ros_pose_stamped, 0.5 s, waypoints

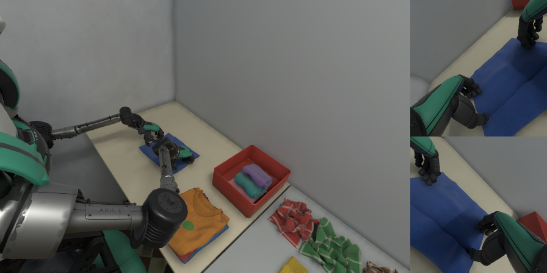R 528 3 17, 2 0 -100, 97 23 2, 45, tips 14 17 124, 21 77 126, 4 76 125, -13 78 122, -28 80 109. L 508 205 19, 2 0 -100, -100 4 -2, 48, tips 15 -15 124, 21 -78 125, 4 -78 125, -12 -79 121, -28 -80 109. Base. Camera 166 -516 707, 54 55 -63, 76 -65 8
right_pose: {position: {x: 0.5277, y: 0.0033, z: 0.0174}, orientation: {x: 0.619, y: 0.785, z: 0.008, w: 0.008}}
right_gripper: {position: 0.0449}
right_thumb: {thumb_x: 0.0140, thumb_y: 0.0169, thumb_z: 0.1240}
right_index: {index_x: 0.0212, index_y: 0.0769, index_z: 0.1256}
right_middle: {middle_x: 0.0035, middle_y: 0.0765, middle_z: 0.1253}
right_ring: {ring_x: -0.0126, ring_y: 0.0777, ring_z: 0.1216}
right_little: {little_x: -0.0278, little_y: 0.0798, little_z: 0.1094}
left_pose: {position: {x: 0.5077, y: 0.2052, z: 0.0190}, orientation: {x: -0.693, y: 0.721, z: -0.005, w: 0.007}}
left_gripper: {position: 0.0477}
left_thumb: {thumb_x: 0.0146, thumb_y: -0.0149, thumb_z: 0.1245}
left_index: {index_x: 0.0214, index_y: -0.0778, index_z: 0.1252}
left_middle: {middle_x: 0.0042, middle_y: -0.0775, middle_z: 0.1254}
left_ring: {ring_x: -0.0121, ring_y: -0.0785, ring_z: 0.1215}
left_little: {little_x: -0.0278, little_y: -0.0800, little_z: 0.1093}
base: {forward: 0.0000, left: 0.0000, turn_left: 0.000}

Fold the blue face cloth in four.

right_pose: {position: {x: 0.5280, y: 0.0032, z: 0.0118}, orientation: {x: 0.619, y: 0.785, z: 0.008, w: 0.008}}
right_gripper: {position: 0.0422}
right_thumb: {thumb_x: 0.0161, thumb_y: 0.0218, thumb_z: 0.1240}
right_index: {index_x: 0.0212, index_y: 0.0738, index_z: 0.1250}
right_middle: {middle_x: 0.0036, middle_y: 0.0770, middle_z: 0.1254}
right_ring: {ring_x: -0.0126, ring_y: 0.0732, ring_z: 0.1216}
right_little: {little_x: -0.0278, little_y: 0.0753, little_z: 0.1094}
left_pose: {position: {x: 0.5083, y: 0.2052, z: 0.0152}, orientation: {x: -0.692, y: 0.722, z: -0.006, w: 0.007}}
left_gripper: {position: 0.0436}
left_thumb: {thumb_x: 0.0153, thumb_y: -0.0206, thumb_z: 0.1239}
left_index: {index_x: 0.0210, index_y: -0.0758, index_z: 0.1252}
left_middle: {middle_x: 0.0042, middle_y: -0.0765, middle_z: 0.1254}
left_ring: {ring_x: -0.0121, ring_y: -0.0740, ring_z: 0.1215}
left_little: {little_x: -0.0278, little_y: -0.0760, little_z: 0.1093}
base: {forward: -0.0001, left: -0.0005, turn_left: 0.001}
